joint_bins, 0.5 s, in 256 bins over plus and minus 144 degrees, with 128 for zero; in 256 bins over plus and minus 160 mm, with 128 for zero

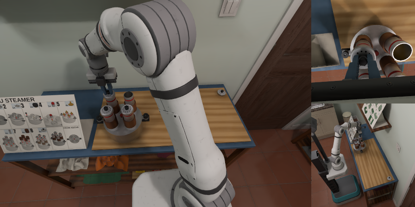R joints -36 25 95 -1 59 39, 502 315 264, 1 0 -100, -5 -100 0, 16. Torso joints 506. Base. Camera 1 142 753, 64 -6 -77, -10 -100 0

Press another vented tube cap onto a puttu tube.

128 129 129 128 127 128 1 128 128 128 128
